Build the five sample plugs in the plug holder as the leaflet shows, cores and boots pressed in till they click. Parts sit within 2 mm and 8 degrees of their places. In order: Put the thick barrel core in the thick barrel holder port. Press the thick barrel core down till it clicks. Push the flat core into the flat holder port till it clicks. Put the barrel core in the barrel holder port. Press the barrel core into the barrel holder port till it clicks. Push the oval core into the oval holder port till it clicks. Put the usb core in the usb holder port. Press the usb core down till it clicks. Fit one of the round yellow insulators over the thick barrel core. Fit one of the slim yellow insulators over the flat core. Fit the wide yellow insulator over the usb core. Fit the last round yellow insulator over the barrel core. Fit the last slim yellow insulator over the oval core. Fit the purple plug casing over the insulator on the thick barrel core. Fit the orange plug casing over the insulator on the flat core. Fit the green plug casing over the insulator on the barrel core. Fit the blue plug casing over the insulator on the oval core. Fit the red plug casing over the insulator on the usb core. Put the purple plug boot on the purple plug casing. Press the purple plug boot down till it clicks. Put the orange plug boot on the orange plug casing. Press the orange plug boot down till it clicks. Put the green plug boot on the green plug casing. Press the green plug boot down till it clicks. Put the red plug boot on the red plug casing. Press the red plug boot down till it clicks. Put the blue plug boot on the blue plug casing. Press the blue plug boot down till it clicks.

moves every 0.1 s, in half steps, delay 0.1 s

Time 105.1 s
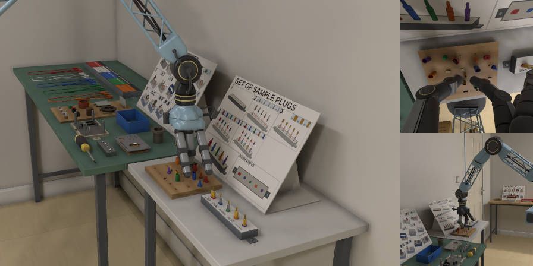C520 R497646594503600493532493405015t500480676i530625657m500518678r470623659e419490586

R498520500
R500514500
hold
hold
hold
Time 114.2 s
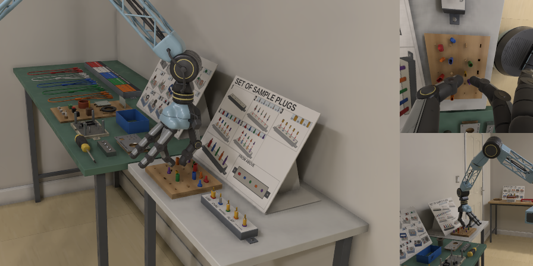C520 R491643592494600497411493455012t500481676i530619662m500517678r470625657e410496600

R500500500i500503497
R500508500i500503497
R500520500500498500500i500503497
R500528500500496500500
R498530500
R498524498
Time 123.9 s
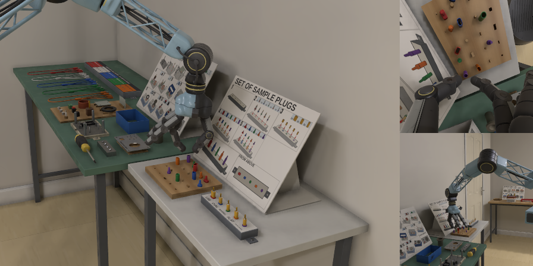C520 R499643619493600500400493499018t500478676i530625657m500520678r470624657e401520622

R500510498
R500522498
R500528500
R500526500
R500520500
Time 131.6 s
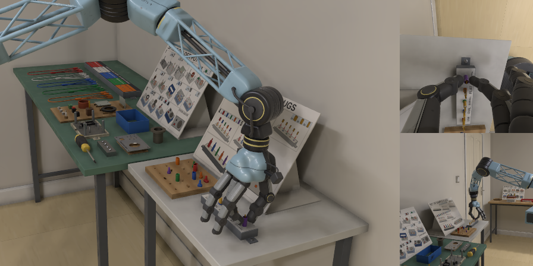C520 R536648522494600496412492454010t500482676i530595676m500516679r470594676e451525575

Rt500498500i500506497m500502500r500506497
Ri500515492r500517491
R498494500i500520488r500518490
R498484502i500518488r500520487
R494472514i500514489r500514490
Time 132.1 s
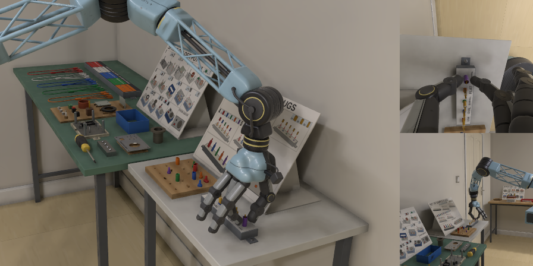C520 R536648522494600496412492454016t500479676i530609669m500519678r470609669e451524575

R484464534i500509493r500510493
R470468560i500506495r500506495e460472546
R456480586e448474564
R448492606e440476570
R444496618e436476570
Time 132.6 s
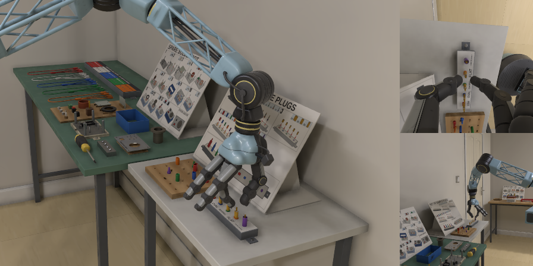C520 R529641536494600496412493454016t500479676i530624658m500519678r470624658e439516587

R440500620e432480570
R440500622e432482566
R440500622e430484562
R440500620e430486558
R440500620e430488554
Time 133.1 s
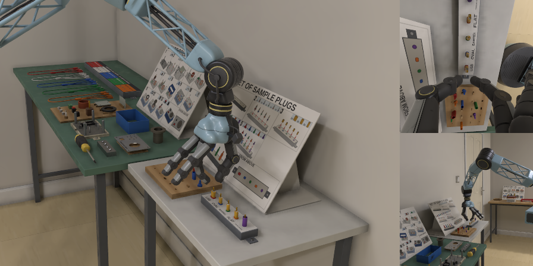C520 R515640564494600496412493454016t500479676i530624657m500519678r470624657e425512601

R440500622e430492552
R442498622e430494548
R440500620502500502500e432498546
R444502614
R450504600
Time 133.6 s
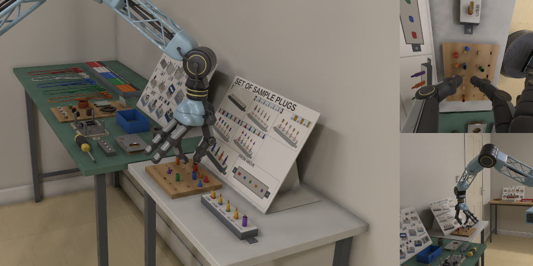C520 R499640596494600496412493454016t500479676i530624657m500519678r470624657e406510614

R462510578
R476516550
R488516524
hold
hold
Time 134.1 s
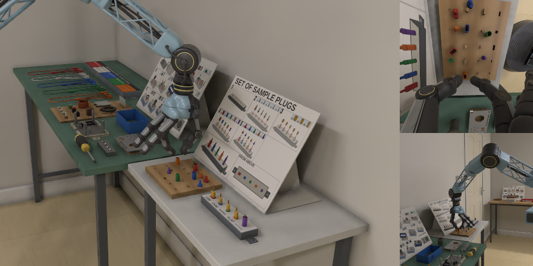C520 R491643613494600496412492454016t500479676i530624657m500519678r470624657e397512620

R500498500
hold
R500504500
R500514500
R500524500
R500526500
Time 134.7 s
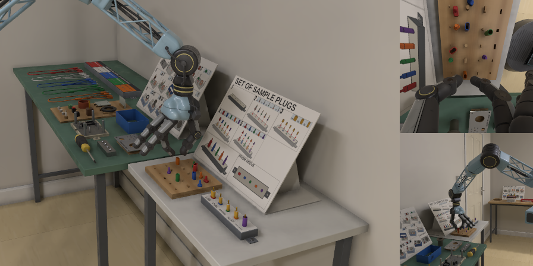C520 R490645614493600496412493454016t500479676i530624657m500519678r470624657e398512620

R500522500
R500516498
R502510498
Re498506504
R500500500
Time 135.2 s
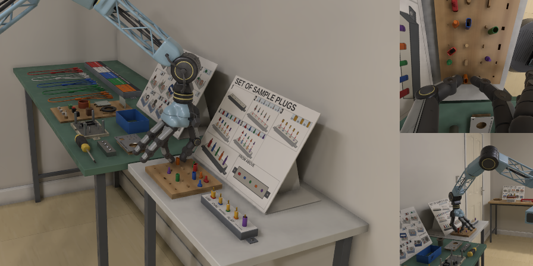C520 R490650614493600496412492454016t500479676i530624657m500519678r470624657e399515621

hold
hold
Rt500503500m500496500
Rt500505500m500494500
hold
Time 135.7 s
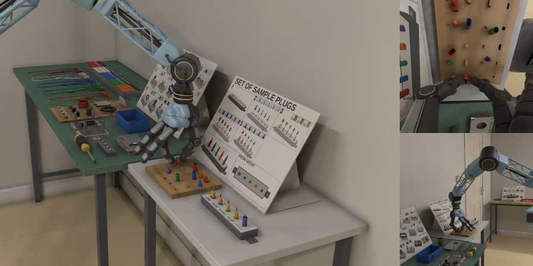C520 R490650614493600496412493454013t500480676i530624657m500517679r470624657e399516621

Rt500505500m500494499
Rt500505500m500494499
Rt500502499i500499501m500494498r500499501
Rt500505497i500494505m500490495r500494505
R500500500t500508496i500493506m500486493r500493506
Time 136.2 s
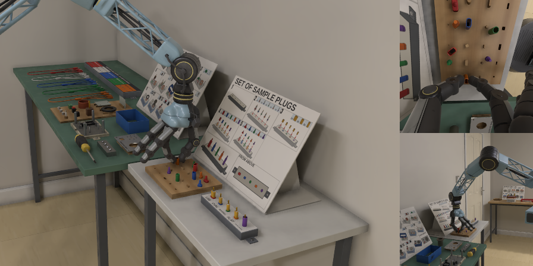C520 R490650614493600496412493454006t500484676i530624658m500513679r470624657e399516621

R500494500i500492506m500487494r500492506
R500484500i500492506r500492506
R500466500i500492506r500492506
R500446500i500492505r500492505
R508438482i500492505r500492505
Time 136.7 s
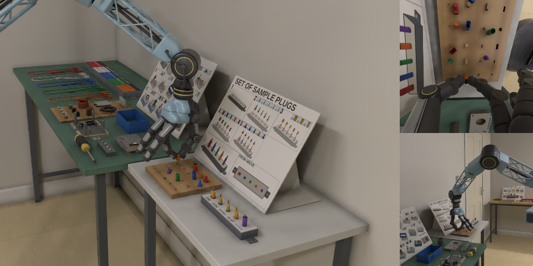C520 R491645614494600497412493454004t500484676i530612667m500512678r470612666e398514621

R524444448t500509497i500492505r500492505
R542460414500500500500i500492505r500492505e534478468
R552480392i500492505r500492505e552490464
R554494384i500493504r500492504e564500460
R558500382500498500500e570502454
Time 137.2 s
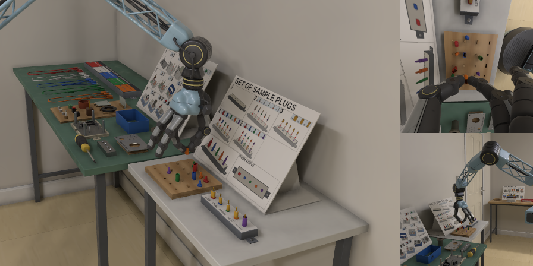C520 R499635596494600497412493454004t500485676i530600674m500512678r470601674e403507614

R558500382e570504452
R556500382r500497501e570508450
R556500380e568512448
R558500380e568512444
R558500382e568514442
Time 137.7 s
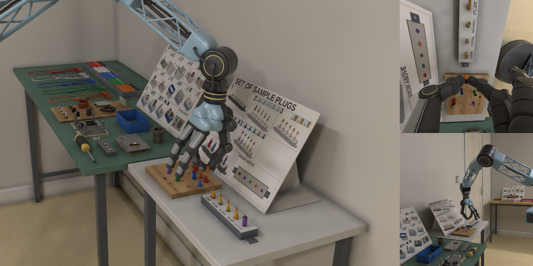C520 R514635565493600497412493453004t500485676i530597676m500512678r470595676e421508601

R556500382e568516438
R552502388e562520440
R548502400500498498500e554520444
R536506426
R524510452
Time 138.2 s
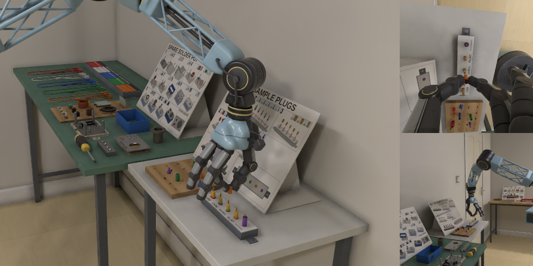C520 R529635536494600497413493452004t500485676i530597676m500512678r470594676e440514584

R512510476
R504506490
hold
hold
hold
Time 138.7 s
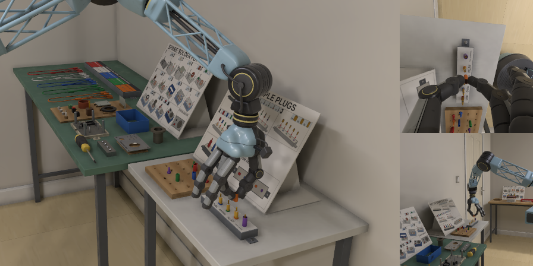C520 R530637532494600497413493452004t500485676i530597676m500512678r470594676e442515582

R500500500
R502504498
R502510496498500500500
R502512494498500498500
R502510496
R502510496498500498500
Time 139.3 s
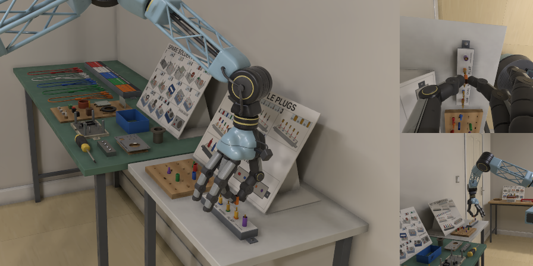C520 R531639532495600496412494452004t500485676i530597676m500512678r470594676e443516582

R502510496
R500510500
R500508500
R500510500
R500510500
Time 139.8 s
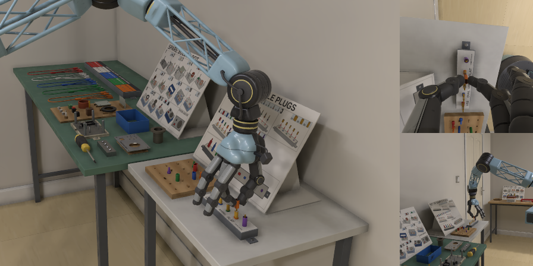C520 R531641531496600495412494452004t500485676i530597676m500512678r470594676e443517582

R500512500
R500512498
R500512500t500509496i500499500m500488496
R500510500
R500510500
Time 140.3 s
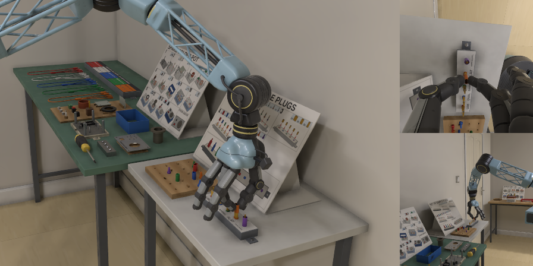C520 R531644531495600495413494452004t500485676i530597676m500512678r470594676e444519582

R500512498i500498500
R500512500
R500512500
R500512500
hold
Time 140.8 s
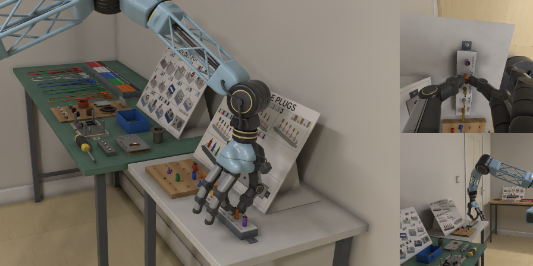C520 R531647531496600495412494452004t500485675i530594676m500513678r470594676e445521582

R498504500
hold
hold
Rt500507497m500488495
Rt500503499m500495498
Rt500499500m500500501
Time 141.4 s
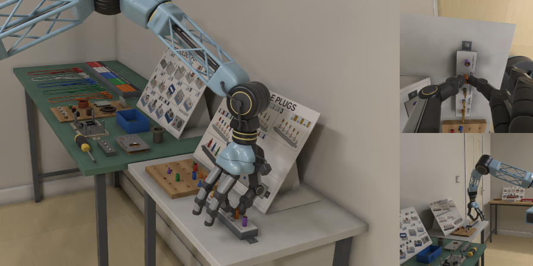C520 R531648531496600495412494452004t500485675i530594676m500512678r470594676e445521582

Rm500501500
Rt500499500m500501500
Rt500499500m500501499
R500500500t500498500i500502499m500502500r500502499
Rt500494500i500507497m500506500r500507497
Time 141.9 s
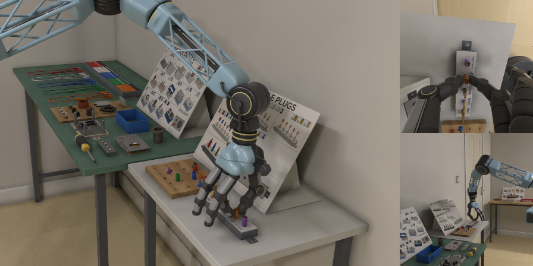C520 R531648531496600495412494452008t500483675i530594676m500515679r470594676e445521582

Rt500494500i500515492m500505500r500516491
Rt500496500i500521488r500517491
Rt500499500i500519488r500516490
R500492500i500516489r500514490
R500482500i500510493r500511491
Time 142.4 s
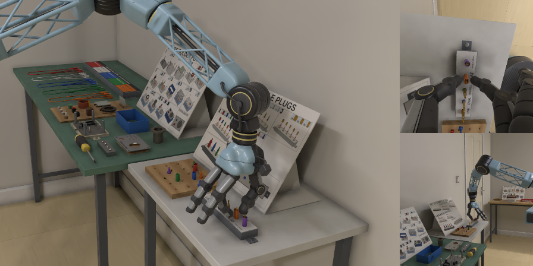C520 R531648531496600495412494452018t500478676i530616664m500520679r470614666e445521582

R494468508i500506495r500509493
R484460522e474474520
R466462546500498500500e460468536
R450476572500494500500i500503497e446464548
R436490590500488502500e436464554
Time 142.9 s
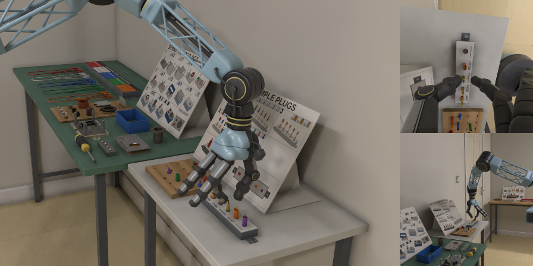C520 R526640538496600495413494451018t500478676i530622659m500520679r470625657e440516586

R428496600500486502500e430466556
R424498604500484502500e428468554
R424500604502482502500e426470552
R426500604502480502500
R426500602500482502500
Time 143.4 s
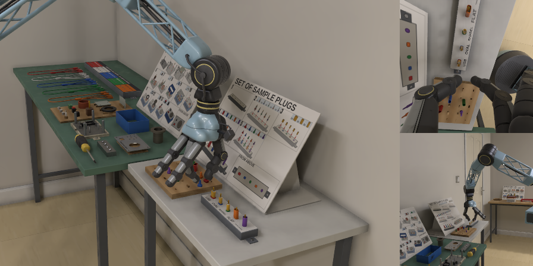C520 R507639563496600495421494439018t500478676i530622659m500520679r470625657e422506599

R432502594500482502500
R440508580500484502500
R458516556502488504500
R478522534502492502500
R492518512
